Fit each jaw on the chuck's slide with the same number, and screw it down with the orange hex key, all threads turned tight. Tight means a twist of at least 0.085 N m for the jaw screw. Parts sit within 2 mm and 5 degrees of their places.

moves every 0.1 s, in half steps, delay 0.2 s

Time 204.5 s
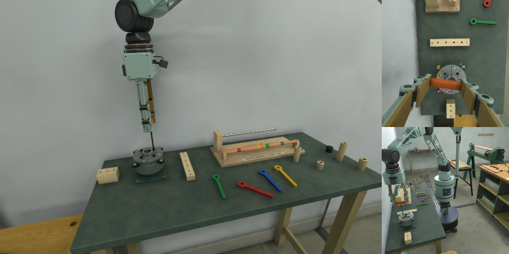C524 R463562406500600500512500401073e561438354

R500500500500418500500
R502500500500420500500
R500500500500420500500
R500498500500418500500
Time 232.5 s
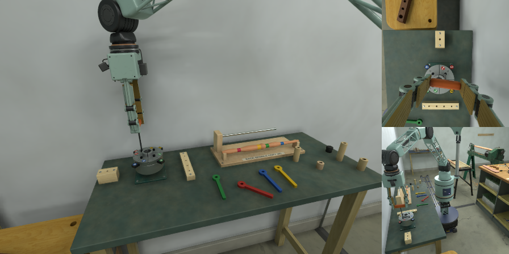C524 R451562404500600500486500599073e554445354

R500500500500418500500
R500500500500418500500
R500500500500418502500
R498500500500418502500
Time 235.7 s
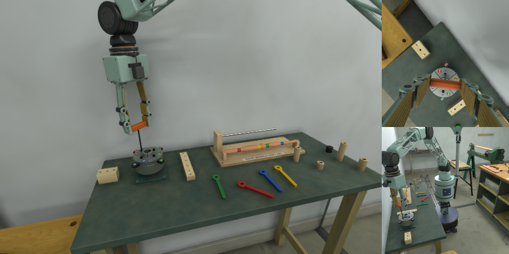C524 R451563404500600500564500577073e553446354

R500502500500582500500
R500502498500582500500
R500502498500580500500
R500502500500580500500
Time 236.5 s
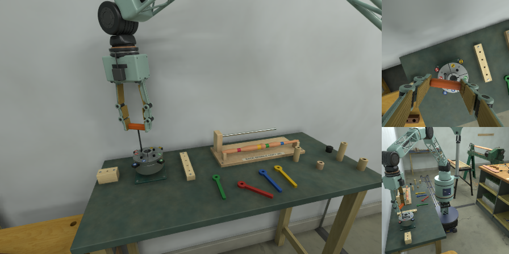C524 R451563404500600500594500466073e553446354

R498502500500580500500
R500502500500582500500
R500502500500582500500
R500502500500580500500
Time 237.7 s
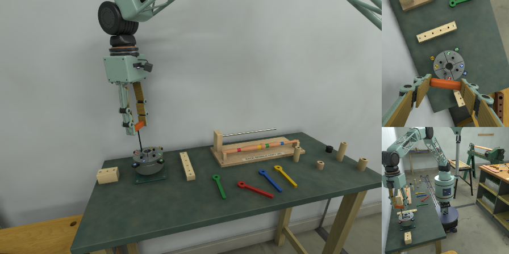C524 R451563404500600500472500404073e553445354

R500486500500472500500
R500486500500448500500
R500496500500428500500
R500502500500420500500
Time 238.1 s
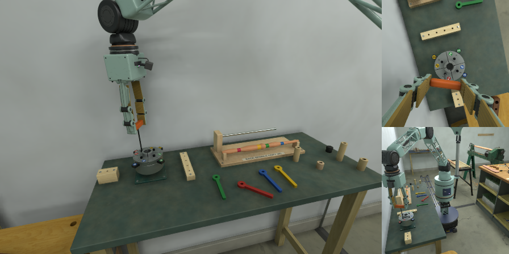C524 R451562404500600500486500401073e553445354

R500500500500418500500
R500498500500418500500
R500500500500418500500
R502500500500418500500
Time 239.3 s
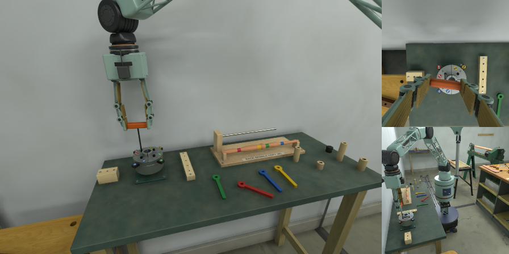C524 R451562404500600500599500513073e554445354

R500498500500418500500
R500498500500418500500
R500500500500418500500
R500500502500420500500
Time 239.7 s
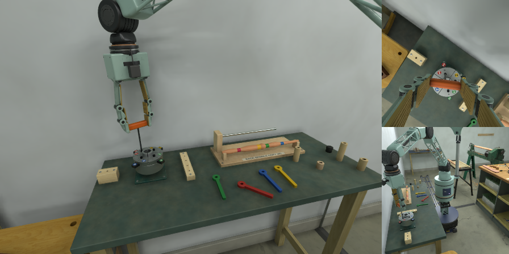C524 R451562404500600500573500569073e554445354

R500500502500420500500
R500500502500418500500
R500500500500418500500
R498500500500418500500
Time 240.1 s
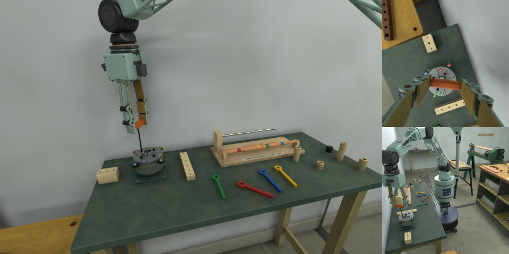C524 R451562404500600500520500598073e554445354

R498498500500418500500
R500500500502418500500
R500500500502418500500
R500500500500418500500
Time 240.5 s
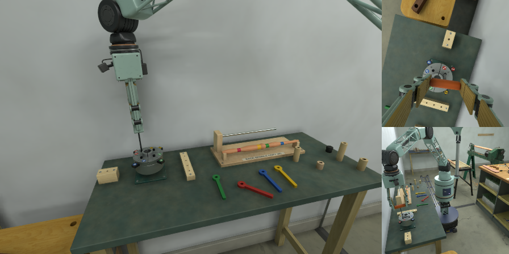C524 R451562404500600500459500591073e553445355

R498500500500418500500
R498500500500418500500
R500498500500418500500
R500500500500418500500
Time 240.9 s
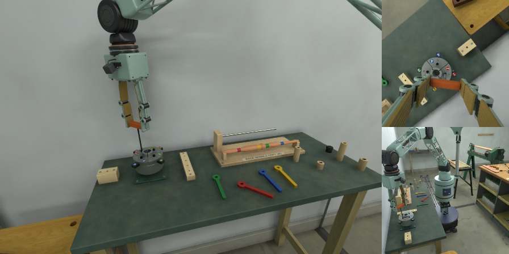C524 R451562404500600500414500550073e553445354

R500500498500418500500
R500502498500422500500
R500502500500430500500
R500506500500452500500
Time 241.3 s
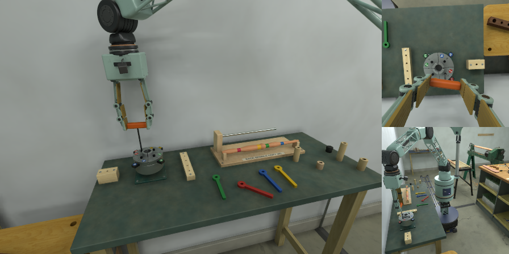C524 R451562404500600500400500491073e553445354

R500508500500480500500
R500508500500508500500
R500504500500534500500
R500502500500554500500
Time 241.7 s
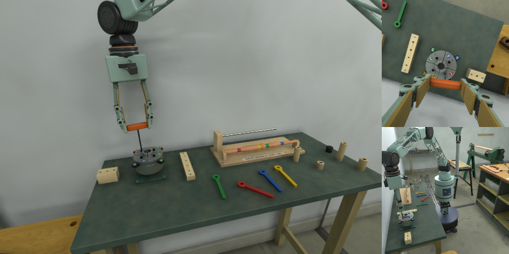C524 R451563404500600500407500464073e553446354

R500502500500572500500
R500502502500580500500
R500502502500580500500
R500502500500580500500
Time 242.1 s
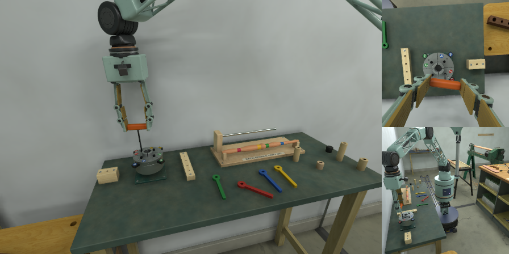C524 R451563404500600500400500508073e553446354

R502502500500582500500
R502502500500582500500
R500502500500580500500
R500502500500580500500
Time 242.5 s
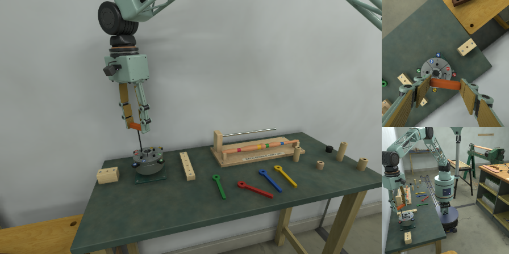C524 R451563404500600500423500564073e553446354

R500502500500582500500
R502502500500582500500
R500502500498580500500
R500502500498580500500
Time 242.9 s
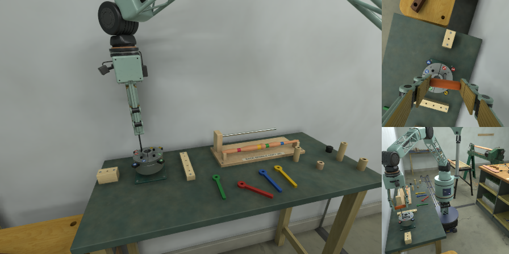C524 R451563404500600500474500596073e553445354

R500502500500582500500
R500502498500582500500
R500502498500582500500
R500502500500582500500
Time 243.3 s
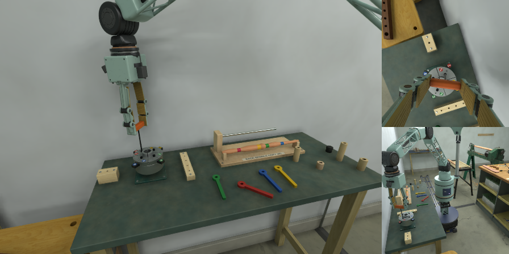C524 R451564404500600500534500594073e553446355

R500502500500580500500
R500502500500580500500
R500502500500582500500
R500502500500582500500
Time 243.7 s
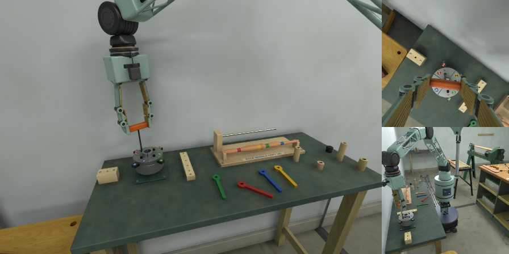C524 R451564404500600500582500558073e553445354

R500502500500580500500
R500502500500580500500
R500502500500582500500
R500502500500582500500
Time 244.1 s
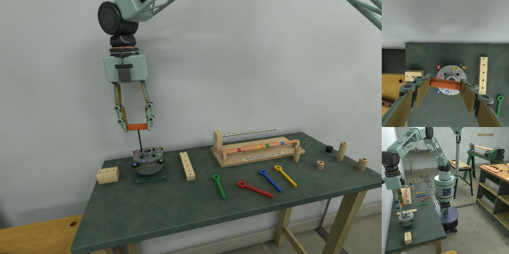C524 R451564404500600500600500500073e553446354

R500502500500582500500
R498502500500580500500
R498502500500580500500
R498502500500582500500
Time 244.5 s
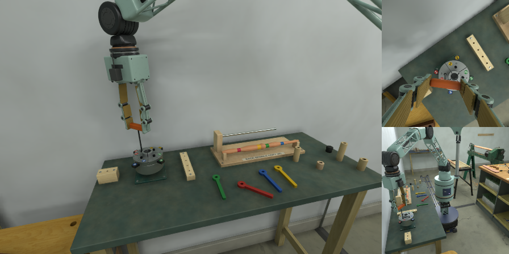C524 R451564404500600500581500442073e553445354

R500502500500582500500
R500502500500580500500
R500502500500580500500
R500502500500578500500
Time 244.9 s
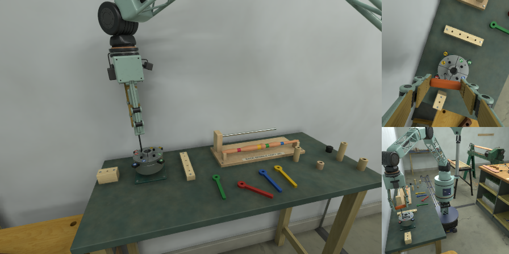C524 R451564404500600500533500406073e553446354

R498502500500568500500
R498502500500552500500
R500502500500528500500
R500502500
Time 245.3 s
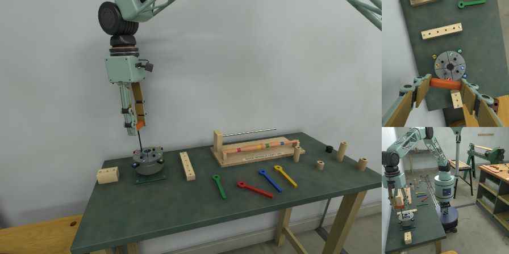C524 R451564404500600500480500402073e553446354

hold
hold
R500494500500488500500
R500486500500472500500
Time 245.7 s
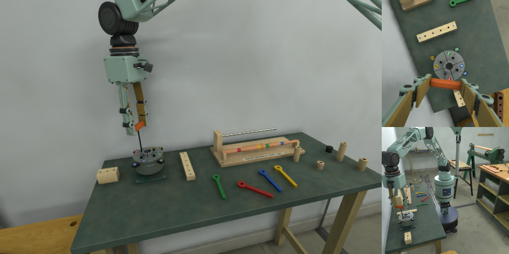C524 R451564404500600500472500404073e553446354

R500486500500450500500
R500496500500430500500
R500502500500418500500
R500500500500418500500
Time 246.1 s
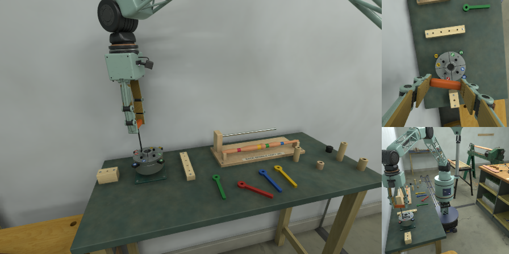C524 R451562404500600500500500400073e553445354

R500500500500420500500
R500500500500418500500
R502500500500418500500
R502498500500418500500
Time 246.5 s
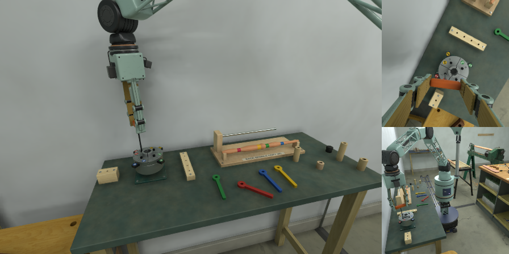C524 R451562404500600500558500418073e553445354

R500500500500418500500
R500500500500418500500
R500500500500418500500
R502498500500418500500
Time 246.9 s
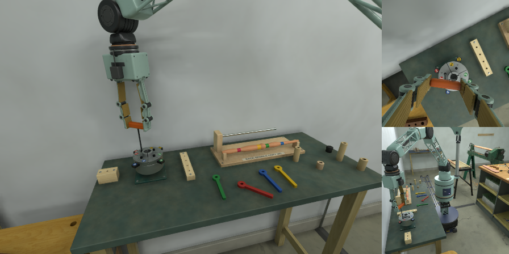C524 R451562404500600500595500467073e553445354

R500500500500420500500
R500500502500418500500
R500500502500418500500
R500498500500418500500
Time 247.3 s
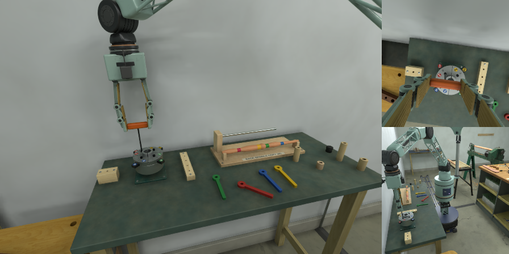C524 R451562404500600500596500528073e553445354

R500500500500418500500
R500500500500418500500
R500500502500418500500
R500498502500418500500
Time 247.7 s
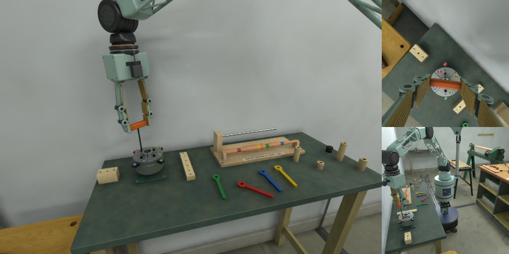C524 R451562404500600500562500579073e553445354

R500500502500418500500
R500500500500418500500
R498500500500418502500
R498500500500418502500
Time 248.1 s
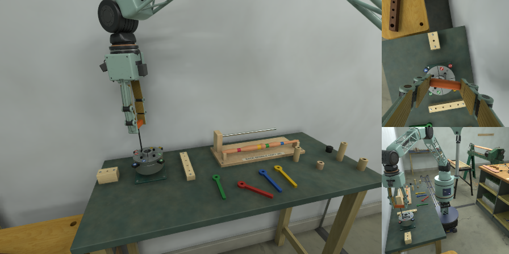C524 R451562404500600500504500600073e553445355

R500500500500418500500
R500498500500418500500
R500498500500418500500
R500500500500418500500
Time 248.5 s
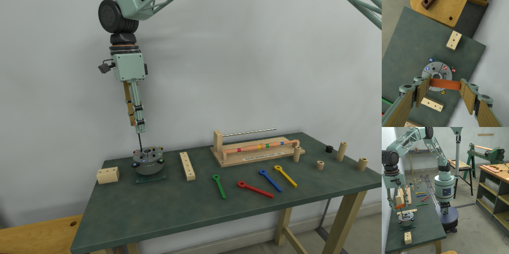C524 R451562404500600500445500584073e553445355

R498502500500418500500
R498500500500418500500
R500498498500418500500
R500500498500420500500
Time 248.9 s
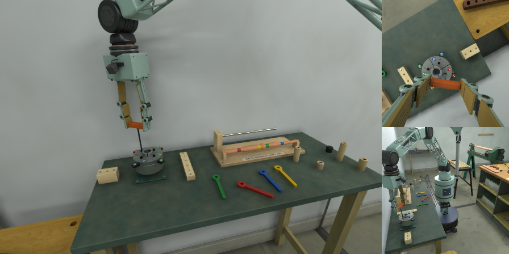C524 R451562404500600500407500536073e553446355

R500502500500424502500
R500504500500430500500
R500506500500450500500
R498508500
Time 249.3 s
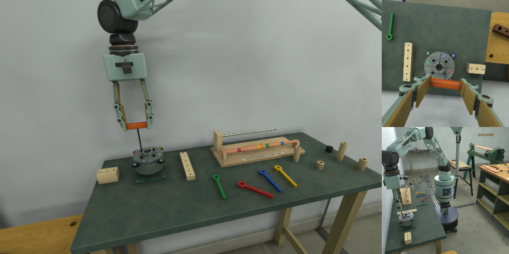C524 R451562404500600500402500478073e553446354

R500508500500508500500
R500504500500534502500
R500502500500556502500
R500502500500572500500
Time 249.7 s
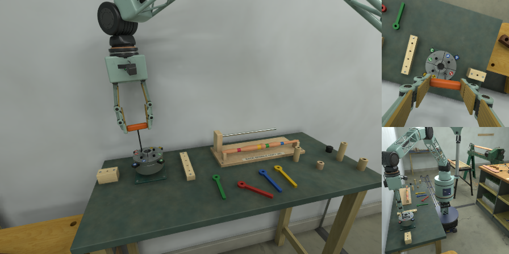C524 R451564404500600500405500469073e553446355

R500502500500578500500
R500502500500580500500
R500502500500582500500
R500502502498582500500
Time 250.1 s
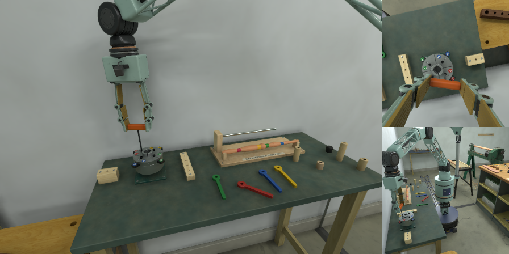C524 R451564404500600500403500522073e553446354

R502502500500582500500
R502502500500580502500
R500502500500580500500
R500502500498582500500
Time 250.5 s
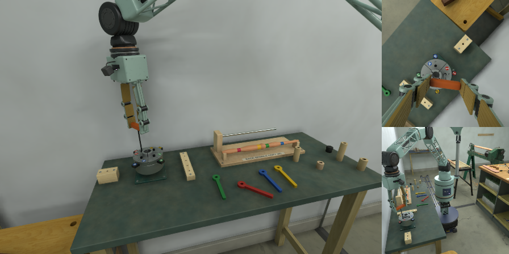C524 R451564404500600500434500575073e553446355

R500502500498582500500
R500502500500580500500
R500502500500580500500
R500502500500582500500
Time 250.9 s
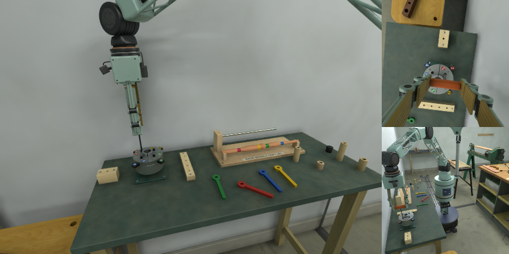C524 R452564404499600500489500599073e553445355

R500502500500582500500
R500502500500582500500
R500502500500580500500
R500502498500580502500
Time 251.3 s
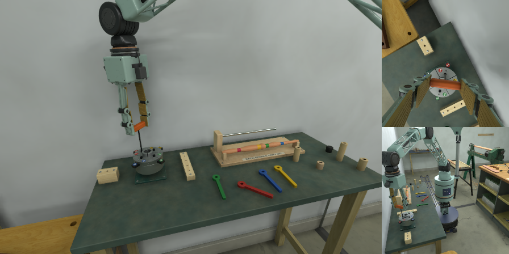C524 R451564404500600500548500588073e553445354

R500502500500582500500
R498502500498582500500
R500502500500580500500
R500502500500580500500
